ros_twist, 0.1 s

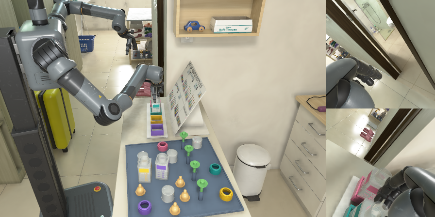R 552 10 961, 0 1 -100, 45 89 1, 32, tips 17 20 124, 26 69 125, 6 69 125, -14 43 56. L 518 424 1118, 0 0 -100, -64 -77 0, 96, tips 17 13 122, 29 -106 123, 6 -107 125, -18 -107 121. Camera 168 -1184 1627, 29 81 -51, 94 -34 0

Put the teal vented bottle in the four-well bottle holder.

right_twist: {linear: {x: 0.000, y: 0.000, z: 0.000}, angular: {x: 0.00, y: 0.00, z: 0.00}}
right_gripper: {position: 0.036}
right_thumb: {thumb_x: -0.001, thumb_y: -0.011, thumb_z: 0.001}
right_index: {index_x: 0.001, index_y: 0.018, index_z: -0.001}
right_middle: {middle_x: 0.000, middle_y: 0.017, middle_z: 0.001}
right_ring: {ring_x: 0.000, ring_y: 0.000, ring_z: 0.000}
left_twist: {linear: {x: 0.000, y: 0.000, z: 0.000}, angular: {x: 0.00, y: 0.00, z: 0.00}}
left_gripper: {position: 0.096}
left_thumb: {thumb_x: 0.000, thumb_y: 0.000, thumb_z: 0.000}
left_index: {index_x: 0.000, index_y: 0.000, index_z: 0.000}
left_middle: {middle_x: 0.000, middle_y: 0.000, middle_z: 0.000}
left_ring: {ring_x: 0.000, ring_y: 0.000, ring_z: 0.000}
